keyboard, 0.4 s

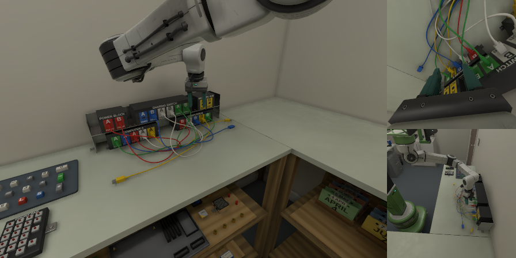R 11 263 792, 3 98 21, -99 0 16, 52. Base. Camera 419, -1 45 89, 100 3 0

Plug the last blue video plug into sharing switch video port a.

> d47 f6 w9 e16
